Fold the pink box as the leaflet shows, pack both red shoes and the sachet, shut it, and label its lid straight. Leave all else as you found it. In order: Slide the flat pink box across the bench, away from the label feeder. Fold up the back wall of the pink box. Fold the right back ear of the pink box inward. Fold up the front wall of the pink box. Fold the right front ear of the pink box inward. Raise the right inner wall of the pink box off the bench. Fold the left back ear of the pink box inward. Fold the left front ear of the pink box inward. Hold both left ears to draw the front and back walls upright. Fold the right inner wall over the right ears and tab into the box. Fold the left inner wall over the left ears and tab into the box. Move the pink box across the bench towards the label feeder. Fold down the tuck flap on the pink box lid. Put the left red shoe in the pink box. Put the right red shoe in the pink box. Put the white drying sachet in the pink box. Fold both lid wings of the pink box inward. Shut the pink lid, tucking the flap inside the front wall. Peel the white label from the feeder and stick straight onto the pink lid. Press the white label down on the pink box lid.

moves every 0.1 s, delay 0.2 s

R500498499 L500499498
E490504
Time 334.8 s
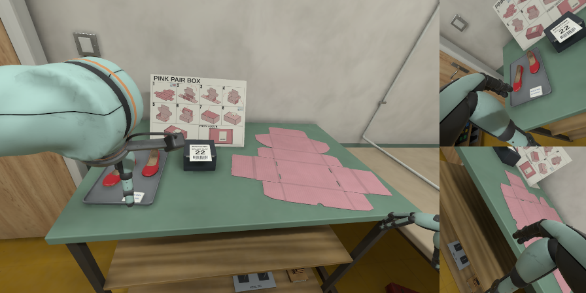C533 R619595308500600500453500588081t513490603i518589604m503590605e626580223 L466563312500600500547500412080t513510603i518411604m503410605e411520254 E471523

L499498499 E466513
L499498499 E432525
E401536
E381544
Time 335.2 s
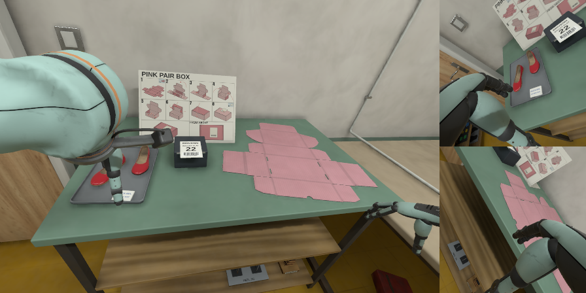C535 R608594323500600500443500582081t513490603i518589604m503590605e626579239 L455562307500600500557500418080t513510603i518411604m503410605e408519243 E464526

E377545
E391540
E419530
hold
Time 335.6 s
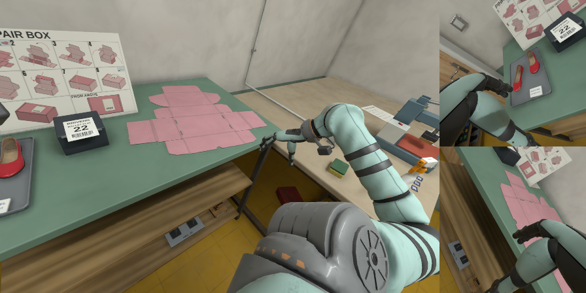C540 R554592361500600500412500548081t513490603i518589604m503590605e607577294 L424559280500600500588500452080t513510603i518411604m503410605e410517201 E438536

hold
hold
hold
hold
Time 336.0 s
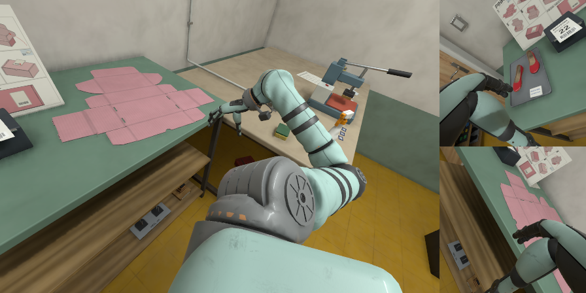C543 R523591370500600500404500528081t513490603i518589604m503590605e590576316 L414559262500600500596500472080t513510603i518411604m503410605e417516183 E426540

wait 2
R501497498e502497499 L501497499
R501492498e508479498 L502491498e508482499
R501484498500500501500e513462498 L503482498501500501500e515465497
R502477498e513455500 L503474498e517461497
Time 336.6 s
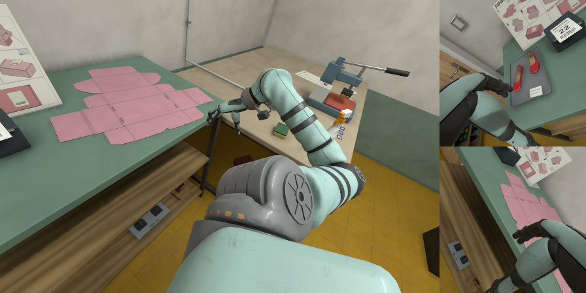C543 R523591370500600500404500528081t513490603i518589604m503590605e590576316 L414559262500600500596500472080t513510603i518411604m503410605e418516183 E425540

R503474499e511457502 L502473498e515465498
R501475499e508463503 L501476498500500500500e512470499
R499477499e507467503 L500478499e511473500
R499481499e505473503 L499482499e509477501
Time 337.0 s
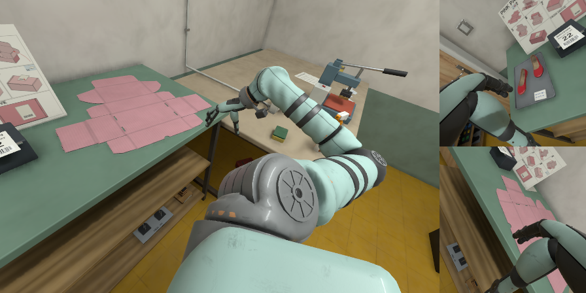C542 R518591371499600500404499528081t513490603i518589604m503590605e590566317 L410557263499600500596501472080t513510603i518411604m503410605e420508182 E425540

R500481499e505475502 L500482499e508478500
R501480499e505474502 L500481499e508478500
R501482499e504477503 L500483498e506480501
R500483499e504476503 L500484498e506479501
